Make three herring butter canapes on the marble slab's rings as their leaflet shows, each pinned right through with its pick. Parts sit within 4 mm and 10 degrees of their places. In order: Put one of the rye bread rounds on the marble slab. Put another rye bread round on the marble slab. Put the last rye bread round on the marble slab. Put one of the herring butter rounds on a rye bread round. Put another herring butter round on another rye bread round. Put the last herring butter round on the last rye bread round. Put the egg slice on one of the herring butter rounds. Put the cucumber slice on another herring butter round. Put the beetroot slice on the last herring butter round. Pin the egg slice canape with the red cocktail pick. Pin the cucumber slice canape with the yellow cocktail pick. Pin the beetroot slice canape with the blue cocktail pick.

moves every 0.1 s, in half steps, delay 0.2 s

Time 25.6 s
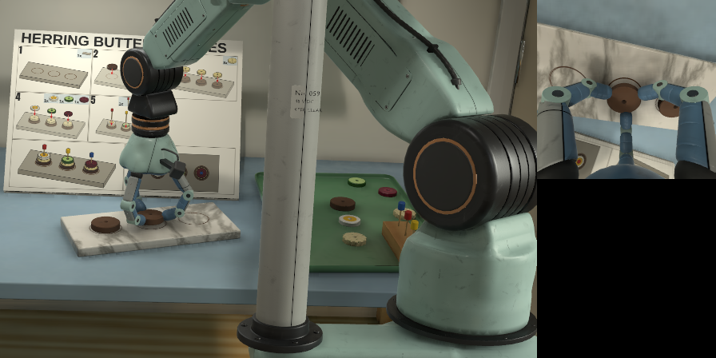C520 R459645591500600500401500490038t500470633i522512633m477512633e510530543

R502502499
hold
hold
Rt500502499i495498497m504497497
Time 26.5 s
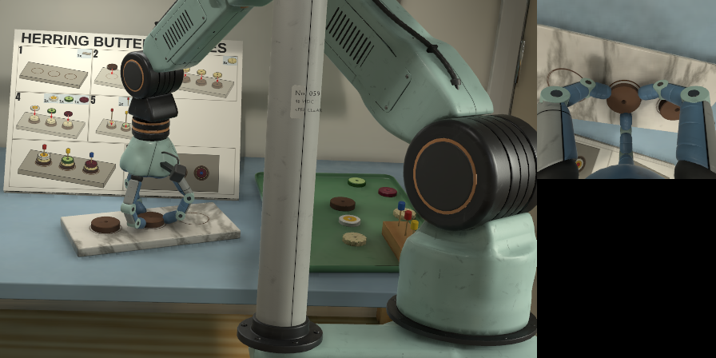C520 R459646591500600500401500490041t500469633i523513633m476513633e509530543

Rt500499501i505504502m495503503
Rt500501500m497502502
R500498500
R501486502m500501500
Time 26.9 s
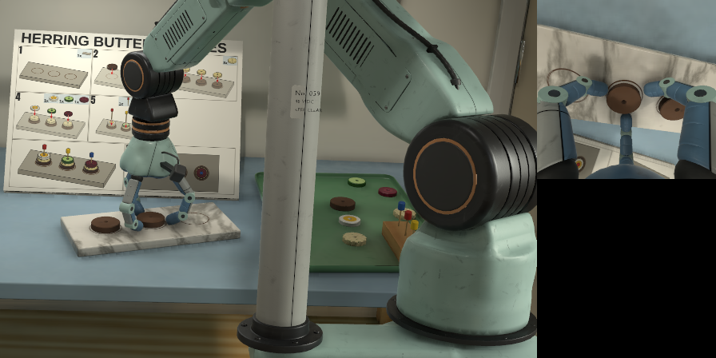C520 R459646591500600500401500490053t500465635i530517635m470517635e509530543

R508474504
R532474516
R559482528
R580492537
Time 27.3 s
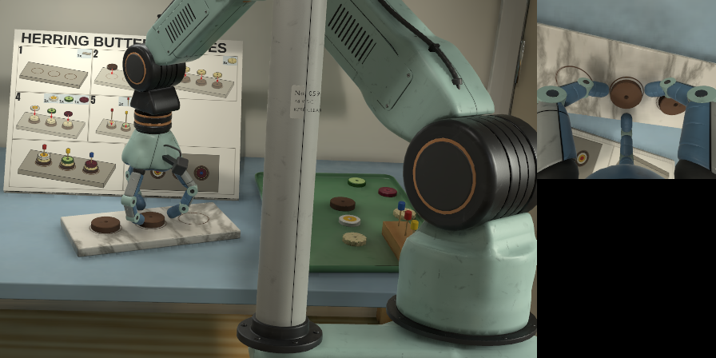C520 R460642591500600500401500489053t500466635i530518635m470517635e510528543

R591498542
R595502544
R594504545
R594504545
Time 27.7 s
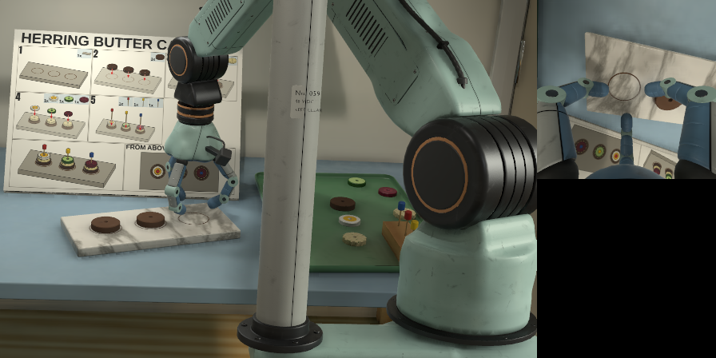C520 R478641600499600500401500490053t500466635i530518635m470517635e519524546

R595504544
R594504542
R592502543
R594502545
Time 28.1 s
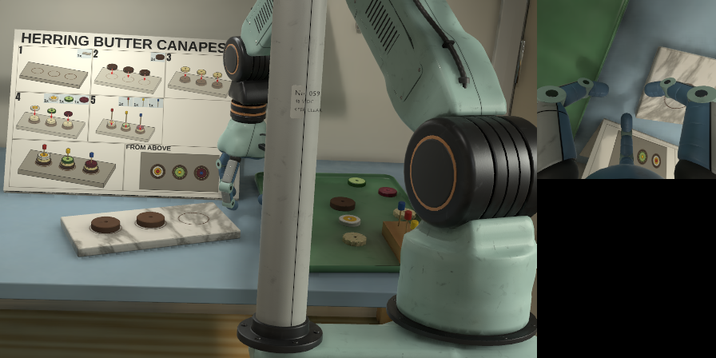C520 R499642610499600500401499490053t500466635i530518635m470517635e530523551

R596504545499502498500
R594504545
R591504542
R588502541
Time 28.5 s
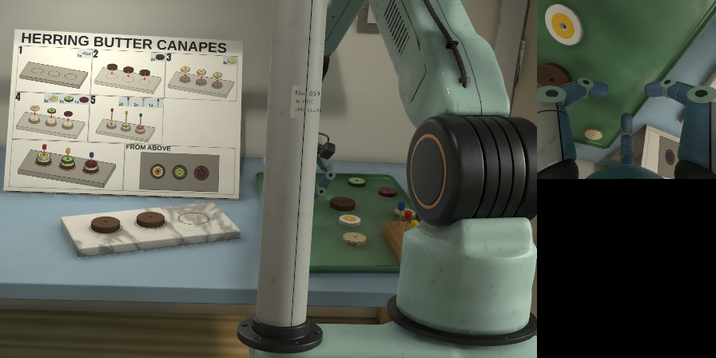C520 R522642622500600499400500490053t500466635i530518635m470517635e542526557

R579504536
R562504529
R543502520
R520500510
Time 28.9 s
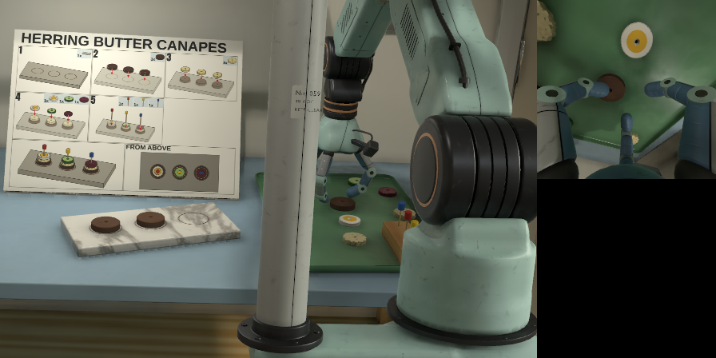C520 R539643630500600499400500490053t500466635i530518635m470517635e550530561

R507500502
R500500500
hold
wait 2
R500502500
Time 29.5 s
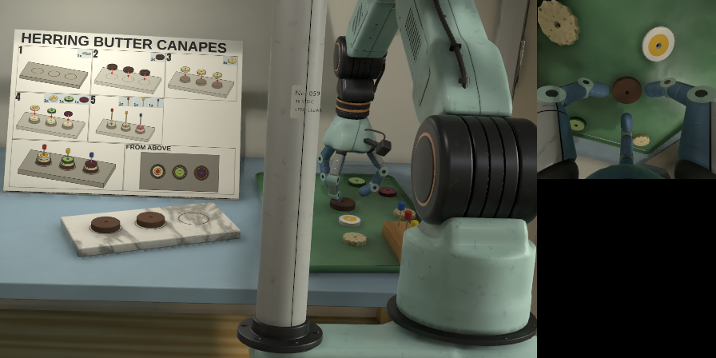C520 R542643631500600500400500490053t500466635i530518635m470517635e552530561

R500506500
R499510498
R497510500
R497510500
R500510500
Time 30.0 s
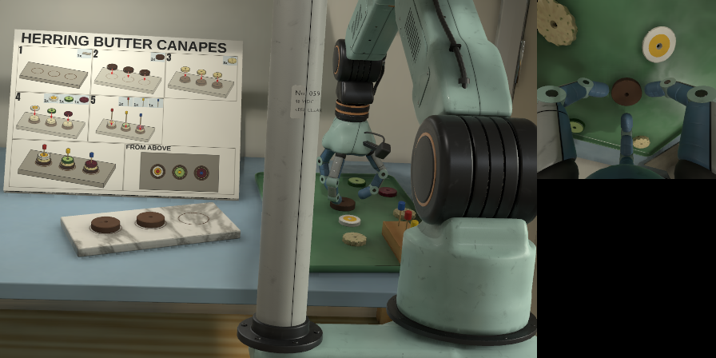C520 R542645631500600499400500490053t500466635i530518635m470517635e552531562

R502510499
R500510500
R500510500
R500508500
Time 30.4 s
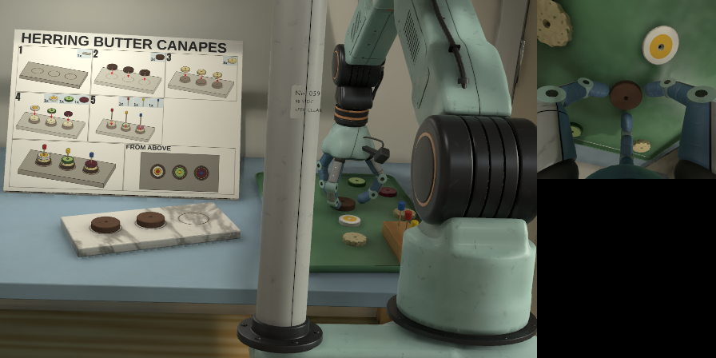C520 R542647631500600499400500490053t500466635i530518635m470517635e551532562

R500508500
R500506500
R500506500
R500506500
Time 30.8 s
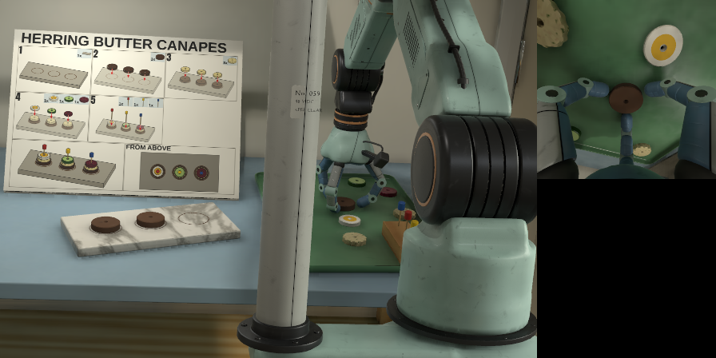C520 R542649631500600499400500490053t500466635i530518635m470517635e551533563

R500500500t500500501m500500501
hold
hold
Rm500499501
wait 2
Rt500505498i495497498m504497498
Rt500505497m504498497
hold
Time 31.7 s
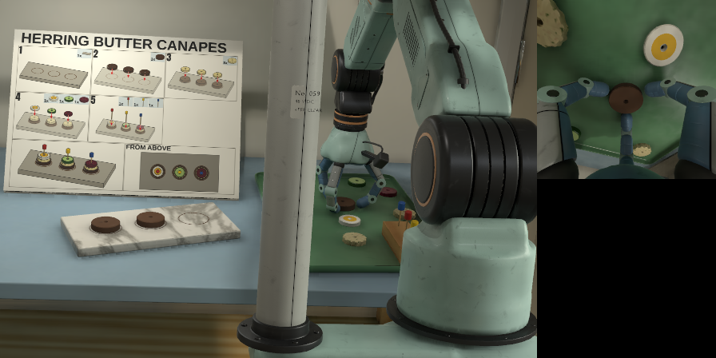C520 R542649631500600500400500490052t500466635i530518635m471517635e551533563

Ri497498499m502499499
Ri495497500m505497500
Rt500501500
Rt500498501i499499499m501499499
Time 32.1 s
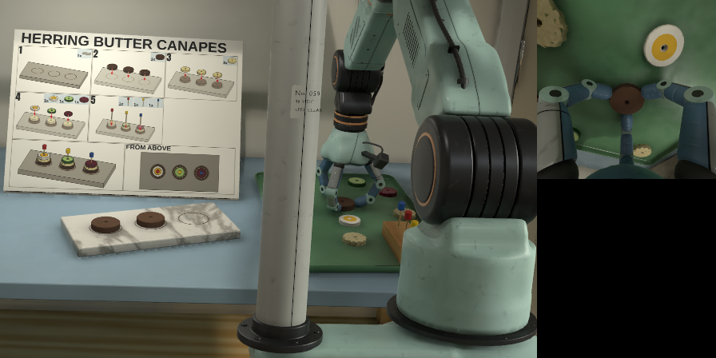C520 R542649631500600500400500490043t500471633i525515633m474515633e551533563

Rt500500499i496498497m503499497
Rt500503499i494497496m506497496
Rt500504498i492496496m507496496
R500498500i493497497m507497497
